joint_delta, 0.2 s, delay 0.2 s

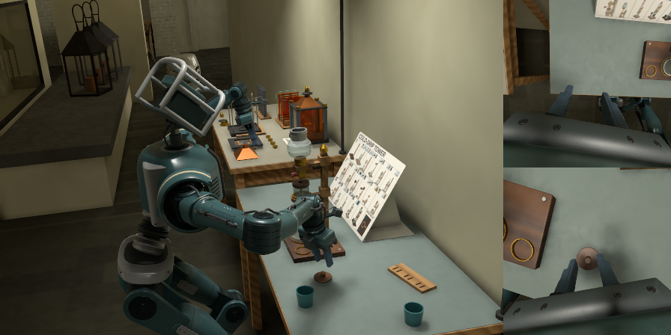R joints 100 63 -109 122 80 -65 30, 428 -228 68, 23 13 -96, 51 -86 1, 36. L joints 133 91 -97 121 102 -108 23, 332 403 269, 25 -3 -97, -16 -99 -1, 52. Torso joints 252. Base. Camera 49 -1575 897, 12 93 -35, 99 -16 -7

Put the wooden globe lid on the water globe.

R496500499500494503503500
